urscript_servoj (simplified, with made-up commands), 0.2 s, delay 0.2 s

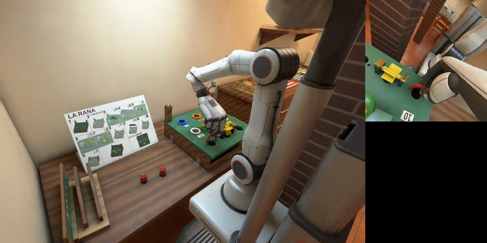R joints 11 -1 118 -51 125 128, 334 -103 181, -1 -2 -100, -100 2 1, 7, tips 21 51 176, 34 78 178, 9 80 178, -15 61 79, -31 60 73. Torso joints 386. Base. Camera -142 527 705, 64 -56 -52, -63 -77 5
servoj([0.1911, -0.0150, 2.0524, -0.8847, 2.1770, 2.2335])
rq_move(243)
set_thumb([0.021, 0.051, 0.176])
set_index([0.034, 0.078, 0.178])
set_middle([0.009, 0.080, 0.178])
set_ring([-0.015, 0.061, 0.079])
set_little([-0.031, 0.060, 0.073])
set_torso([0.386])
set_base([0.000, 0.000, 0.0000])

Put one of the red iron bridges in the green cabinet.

servoj([0.1807, 0.0127, 2.0496, -0.8856, 2.1722, 2.2808])
rq_move(255)
set_thumb([0.024, 0.073, 0.168])
set_index([0.031, 0.066, 0.174])
set_middle([0.008, 0.072, 0.174])
set_ring([-0.015, 0.062, 0.079])
set_base([0.000, 0.000, 0.0002])
